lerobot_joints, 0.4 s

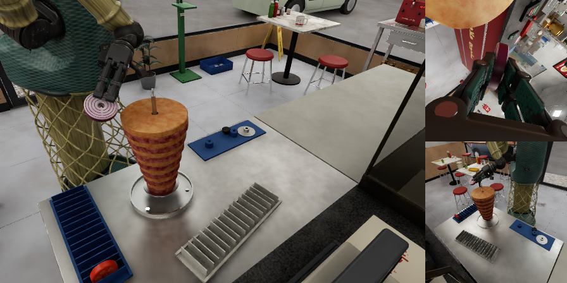R joints 154 25 16 135 -103 -88 38, 586 -410 396, 29 -86 -43, 48 -26 84, 18. Torso joints 686. Camera 1090 -872 744, -31 73 -60, 90 42 5
{"j1.pos": 154.3, "j2.pos": 25.2, "j3.pos": 15.6, "j4.pos": 135.0, "j5.pos": -103.1, "j6.pos": -87.6, "j7.pos": 38.1, "grip.pos": 16, "t1.pos": 685.9}

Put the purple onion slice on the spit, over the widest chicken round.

{"j1.pos": 151.1, "j2.pos": 14.9, "j3.pos": 20.0, "j4.pos": 130.1, "j5.pos": -103.9, "j6.pos": -95.1, "j7.pos": 49.4, "grip.pos": 15, "t1.pos": 686.2}
